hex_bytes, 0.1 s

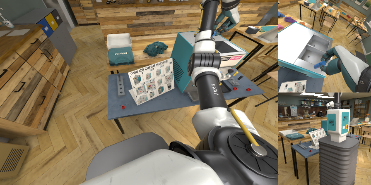R 433 217 591, -8 97 23, 99 6 10, 12, tips 14 33 124, 24 59 126, 6 61 125, -10 43 56, -22 41 51. Base. Head -20 52. Camera 1450, 1 80 59, 100 -1 0

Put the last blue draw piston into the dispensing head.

7FE7FC7FD800800800FE68008008008008008008008008008008008008008008007D4726787800800
